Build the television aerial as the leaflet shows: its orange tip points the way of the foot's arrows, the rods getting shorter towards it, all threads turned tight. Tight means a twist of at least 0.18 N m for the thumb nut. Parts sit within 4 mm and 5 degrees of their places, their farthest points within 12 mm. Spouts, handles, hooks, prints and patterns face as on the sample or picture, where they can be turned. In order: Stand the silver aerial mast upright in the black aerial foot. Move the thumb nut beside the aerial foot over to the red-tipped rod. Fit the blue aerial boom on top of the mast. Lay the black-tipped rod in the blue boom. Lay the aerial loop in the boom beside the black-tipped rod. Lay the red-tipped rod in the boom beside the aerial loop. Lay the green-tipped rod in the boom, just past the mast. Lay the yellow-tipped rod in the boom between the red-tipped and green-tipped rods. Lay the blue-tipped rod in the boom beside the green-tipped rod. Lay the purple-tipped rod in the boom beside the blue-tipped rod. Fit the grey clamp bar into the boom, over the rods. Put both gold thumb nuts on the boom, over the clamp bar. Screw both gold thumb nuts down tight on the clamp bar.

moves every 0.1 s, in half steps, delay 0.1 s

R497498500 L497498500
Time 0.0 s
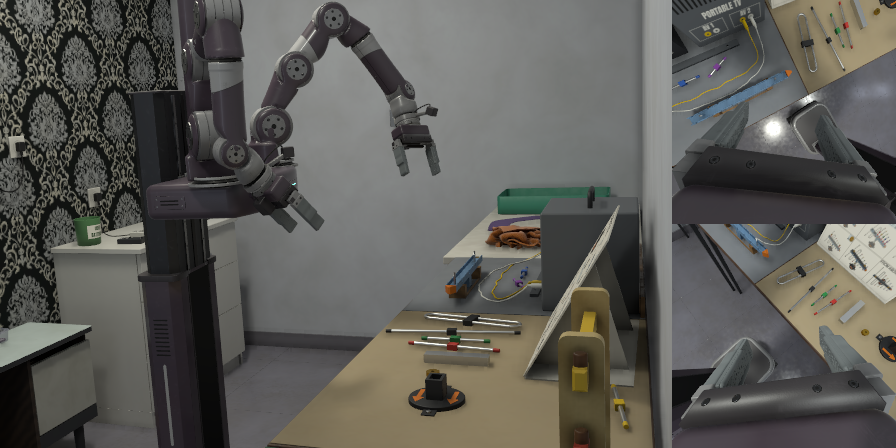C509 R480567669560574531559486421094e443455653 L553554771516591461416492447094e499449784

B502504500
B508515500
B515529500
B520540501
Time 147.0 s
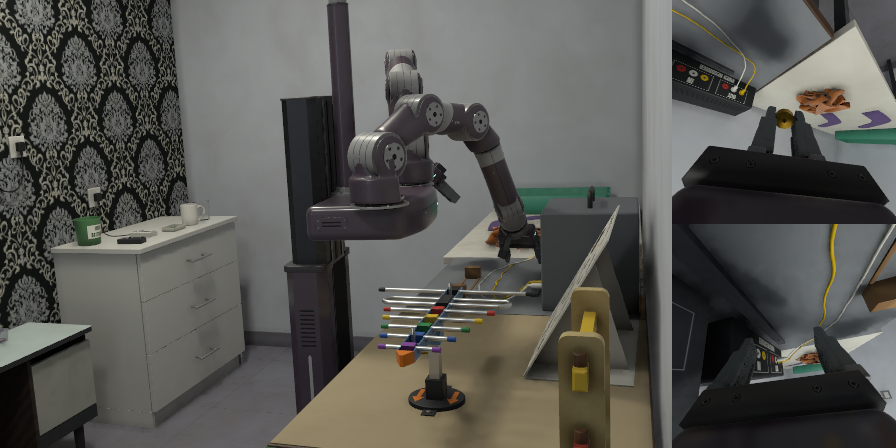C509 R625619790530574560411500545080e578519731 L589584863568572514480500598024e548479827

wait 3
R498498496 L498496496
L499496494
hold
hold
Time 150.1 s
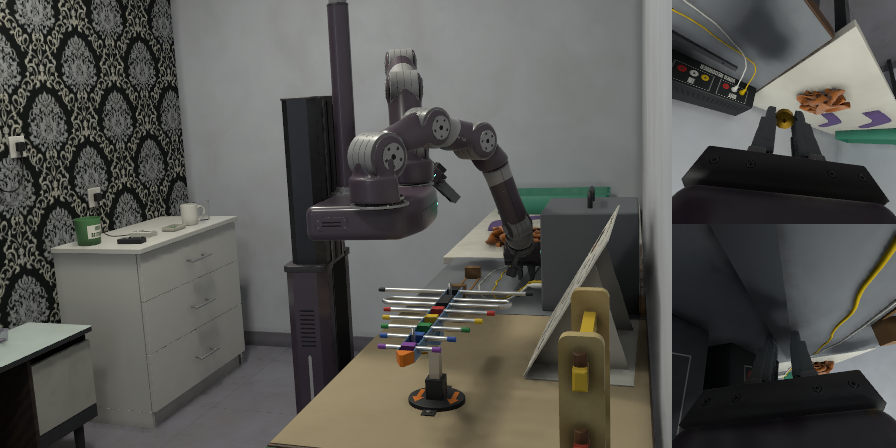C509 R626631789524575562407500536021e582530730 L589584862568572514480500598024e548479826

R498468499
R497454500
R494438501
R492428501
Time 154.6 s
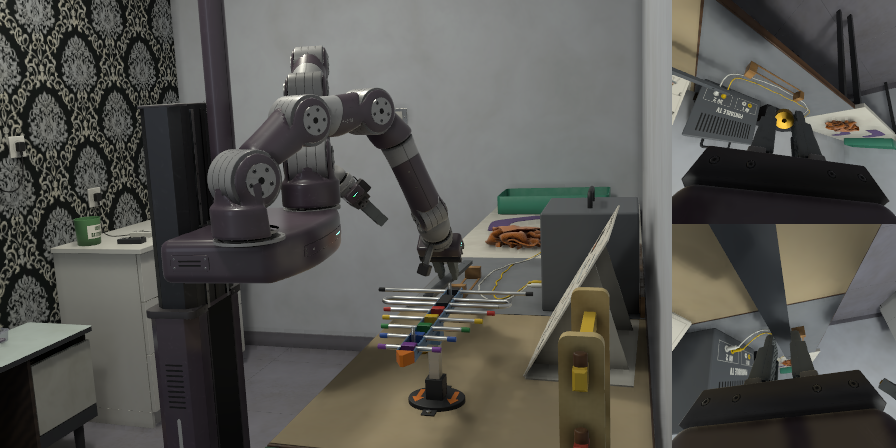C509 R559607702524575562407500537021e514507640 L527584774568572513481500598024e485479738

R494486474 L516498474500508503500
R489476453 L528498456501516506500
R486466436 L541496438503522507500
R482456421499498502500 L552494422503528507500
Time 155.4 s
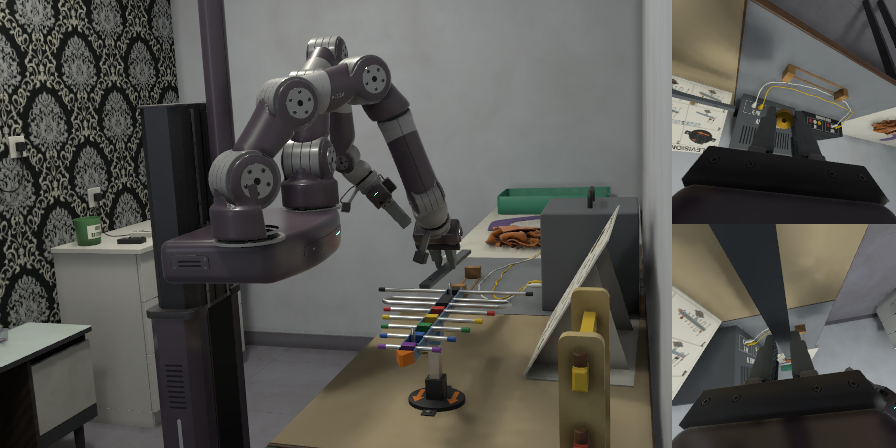C509 R554593676524575562407500536021e510487622 L545583749563578493514498599024e500473728

R477450403499498502500 L564492406500536503500
R479458402 L563494407499536502500
R478466399499498502500 L563494407499536502500
R478476396 L562494404497538500500
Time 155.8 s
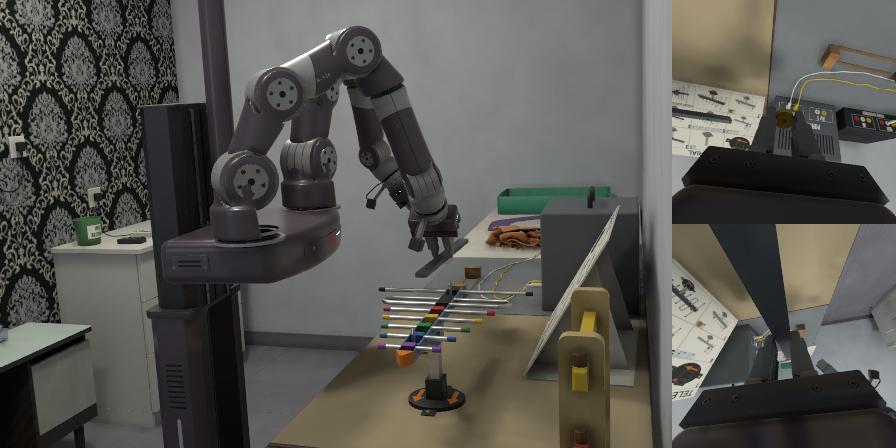C509 R550583655523575562406500535021e506477608 L559583729556580477539499592024e511472720

R476486395 L562492404498538499500
R475494392498498499500 L563492407497536498500
R477498391 L563490407495536497500
R475500392499498502500 L560492408495536497500
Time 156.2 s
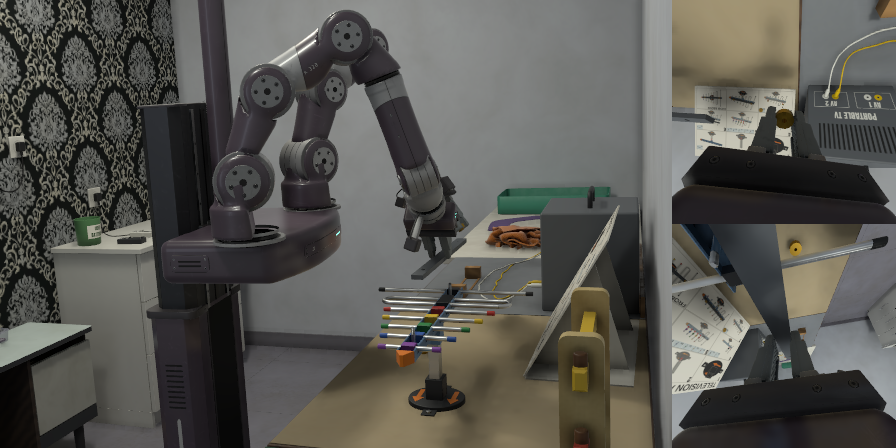C509 R546580632523575562406501534021e504474593 L573582709547579462563500578024e522474713

R474500391 L558492411495534497500
R474500391 L551492424496528495500
R475500390497498500500 L540492440496522495500
R475500390 L523494460497516498500
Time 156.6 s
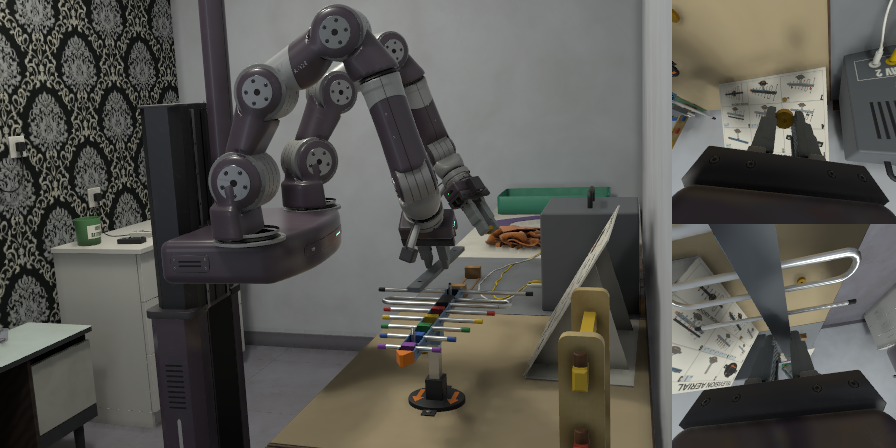C509 R542580609522575562406500533021e501474579 L585581692538578450579500561024e531477707

R475500392 L512494479497510498500
R477504401 L505496493
R479506412499498502500 L500498497
R482510431
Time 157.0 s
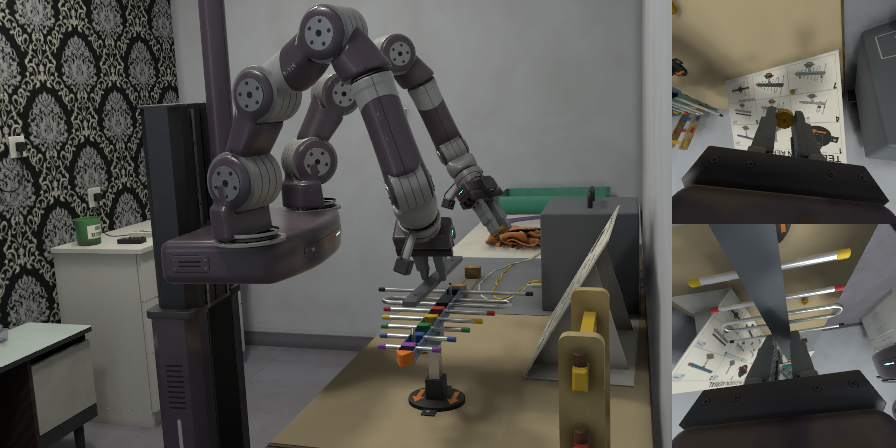C509 R537581587521575562405500532021e498476566 L588580688536576446583500556024e532477706

R489512453
R493510475
R497506490 L499498502
hold
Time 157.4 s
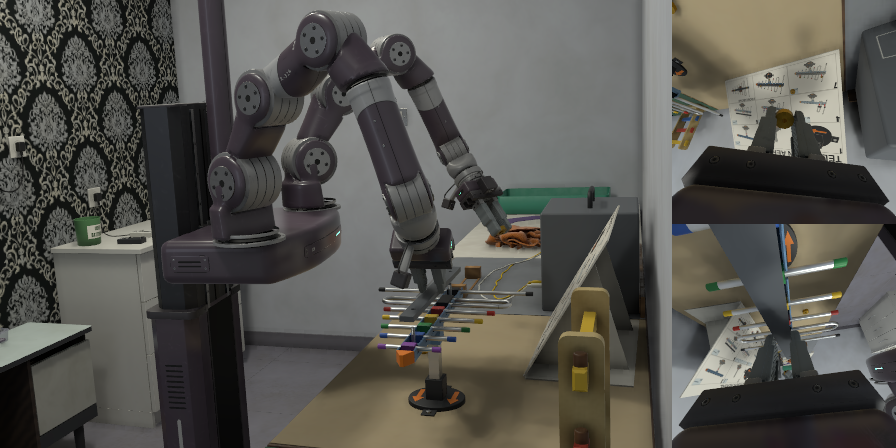C509 R536583578521576562405500532021e498478562 L588580688536576446583500556024e532477706

hold
hold
R498500499
hold
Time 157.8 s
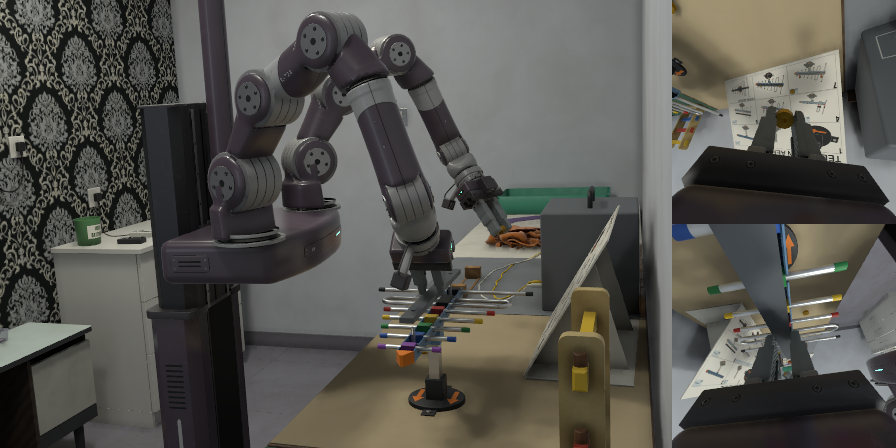C509 R536583578520576562405500532021e498478561 L588580688536576446583500556024e532478706

R497498500
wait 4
L497498500
R496498502 L496498502
hold
hold
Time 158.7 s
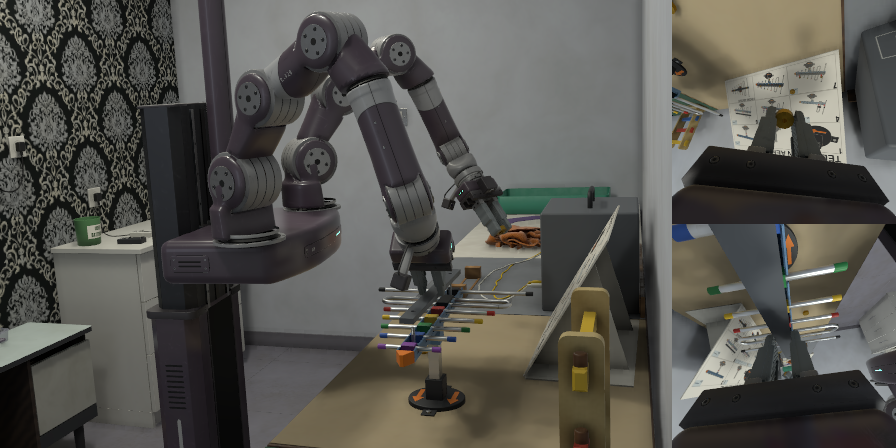C509 R535583578520576562405500532021e498478562 L588580688536576446583500556024e532477706

hold
R499500502
R499502502501500498500
R496504502
R495504504503500500500
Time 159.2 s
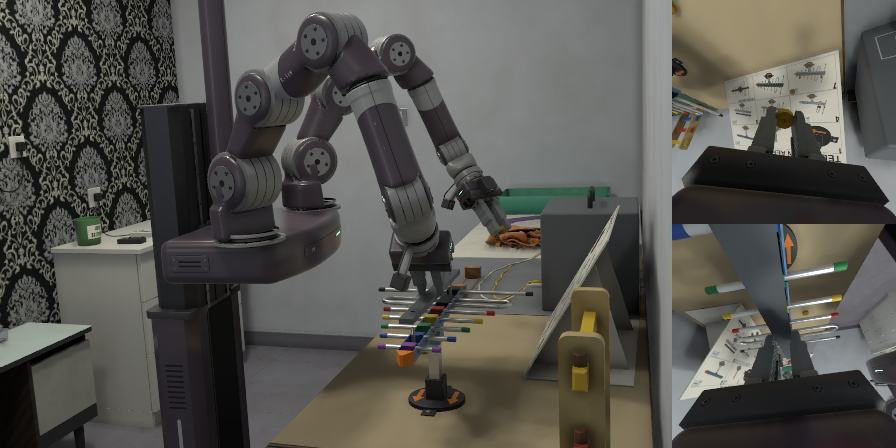C509 R535584578521575562405500532021e499479561 L588580688536576446583500556024e532477706

R495504504503500500500
R498502503
hold
hold
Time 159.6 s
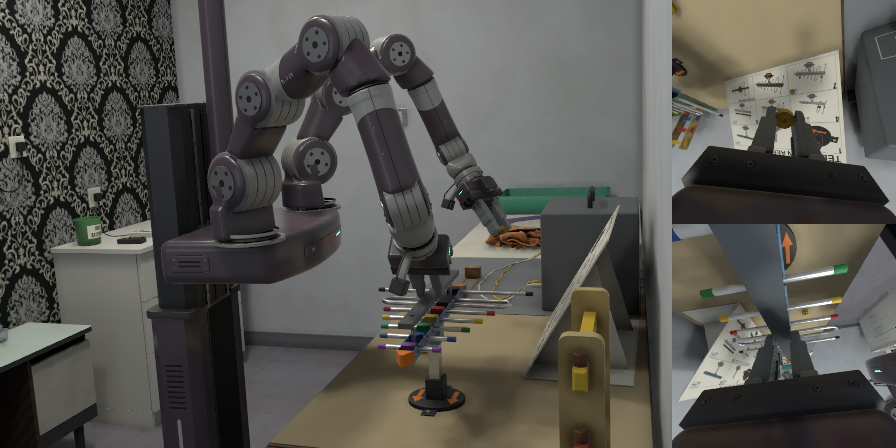C509 R535585579521575563405500532021e499480561 L588580688536576446583500556024e532477706

R497498500501500498500
hold
hold
hold
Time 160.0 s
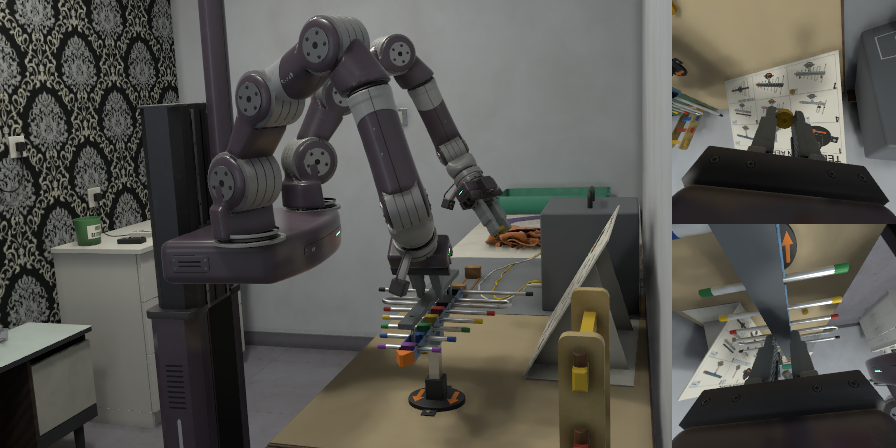C509 R535585579521574564405500532021e499480561 L588580688536576446583500556024e532477706

hold
R497500500502500501500
R500502500
R500506500
R500510500
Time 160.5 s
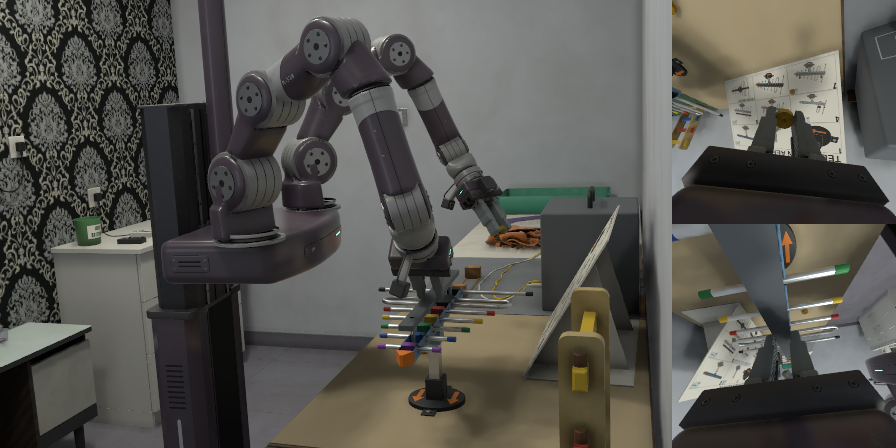C509 R535586579521574564405499532021e500481560 L588580688536576446583500556024e532477706

R497512500
R497514500
R498516499
R500514500
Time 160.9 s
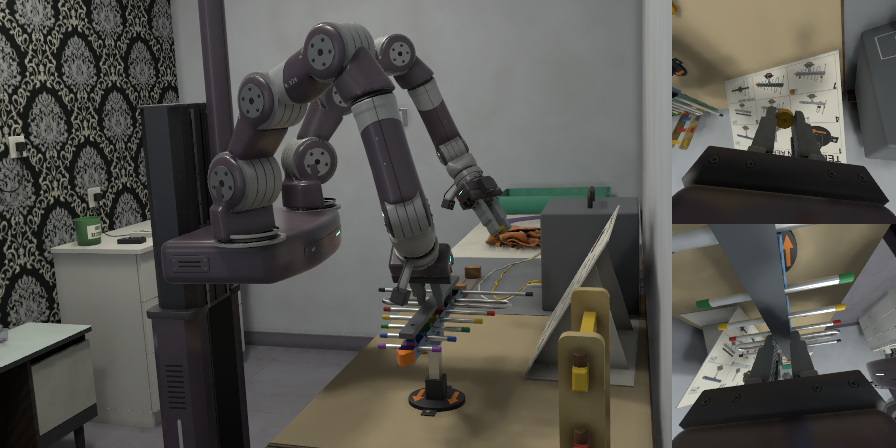C509 R535589579521574564405499531021e501483559 L588580688536576446583500556024e532477706

R499512502
R497510500500500500500
R497506500
hold
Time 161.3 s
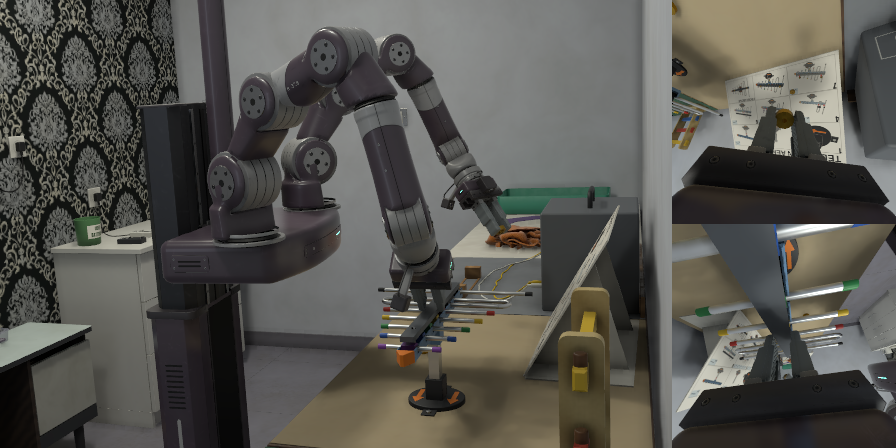C509 R535590579521574564405499532021e502485558 L588580688536576446583500556024e532477706

hold
R501504506
R500502510500500500500
R494500501
R489502492
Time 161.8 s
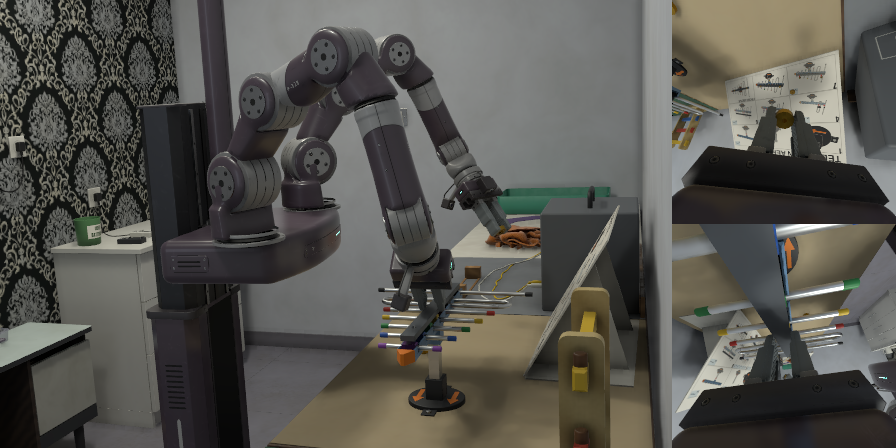C509 R535590580521574564405499532021e502484559 L588580688536576446583500556024e532478706

R500502493
R512500501
R501498506
R488498506
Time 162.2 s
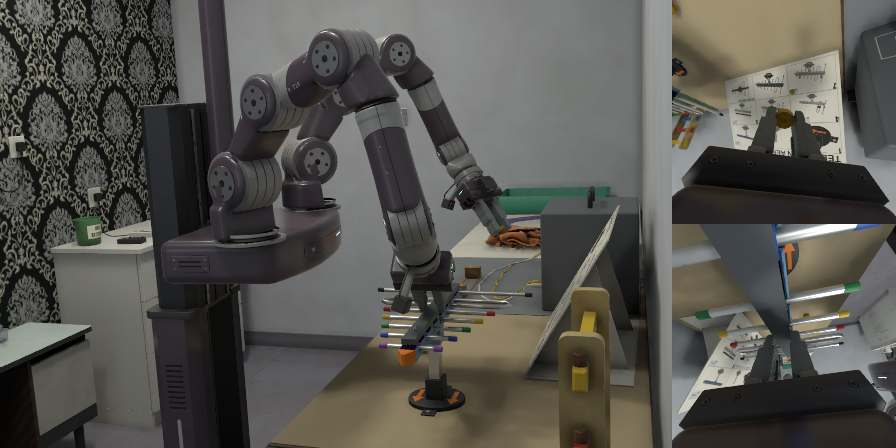C509 R536591580520574565405498532021e502485558 L588580688536576446583500556024e532477706

R490502503
R501502496
hold
hold
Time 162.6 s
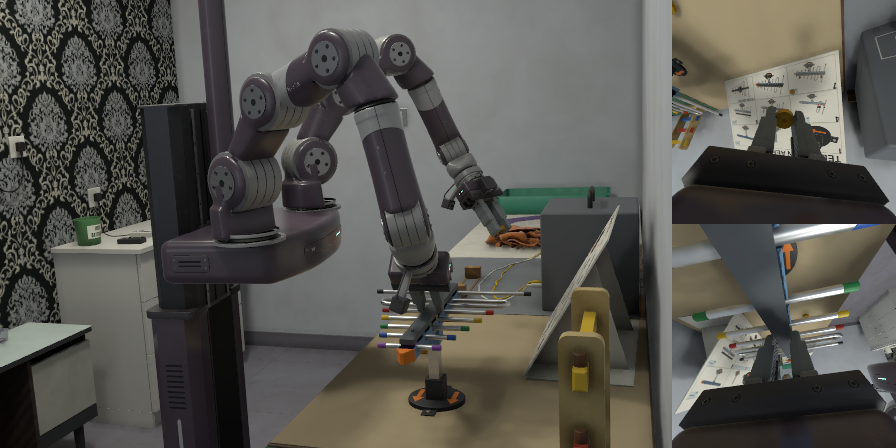C509 R535591580521573565405499532021e502485558 L588580688536576446583500556024e532477706

R498500499
hold
R498500499500500500513
hold
hold
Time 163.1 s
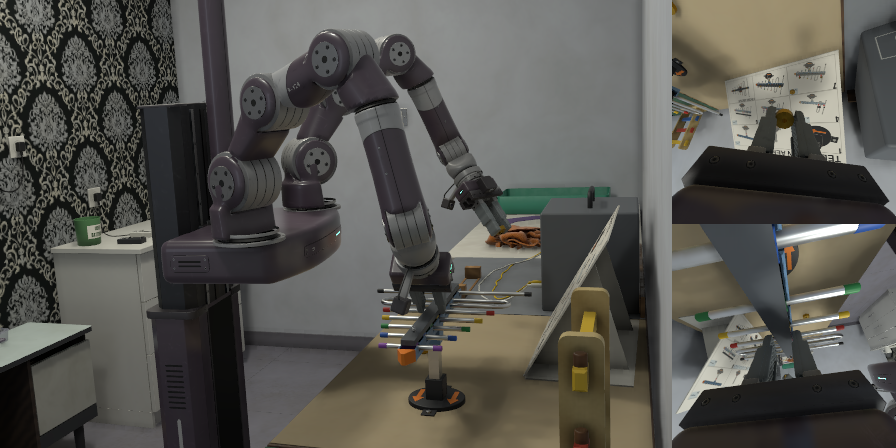C509 R535592579521573565405499532034e502485558 L588580688536576446583500556024e532478706

hold
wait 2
R497492500
R497482500
R499468502
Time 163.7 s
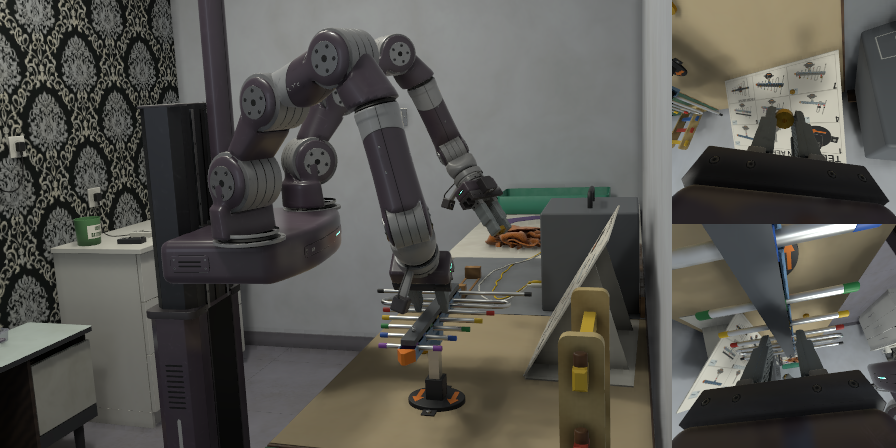C509 R535590579521573565405499532034e502484558 L588580688536576446583500556024e532477706

R501458506500502500500
R509454519500508500500
R519458535499512502507
R530472558499520502500
